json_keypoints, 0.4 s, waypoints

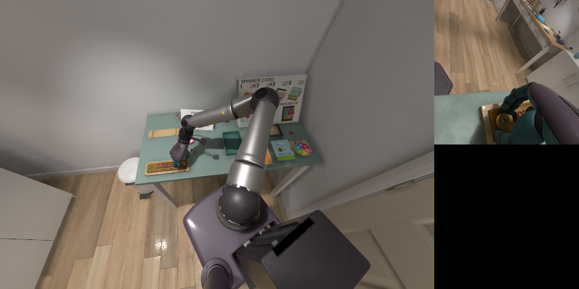R 425 64 46, 1 0 -100, -39 92 -1, 34, tips 15 22 124, 24 71 125, 7 71 125, -10 40 66, -21 39 60. Base. Head -32 56. Camera 2 114 790, 47 -30 -83, -53 -85 0
{"arm": {"points": [423.7, 64.4, 165.7, 435.4, 39.3, 45.9, 414.1, 88.8, 45.6], "thumb": [15.0, 22.3, 124.2], "index": [23.9, 71.0, 125.0], "middle": [6.6, 71.4, 124.9], "ring": [-9.9, 40.4, 66.0], "little": [-21.3, 38.7, 59.9]}, "base": [0.0, 0.0, 0.000], "head": [-0.563, 0.976]}

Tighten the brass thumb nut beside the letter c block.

{"arm": {"points": [426.0, 64.9, 177.3, 453.2, 61.4, 57.4, 399.5, 68.0, 57.2], "thumb": [15.2, 22.4, 124.2], "index": [23.9, 71.4, 125.0], "middle": [6.6, 71.3, 124.9], "ring": [-10.0, 40.4, 65.6], "little": [-20.6, 38.8, 59.3]}}
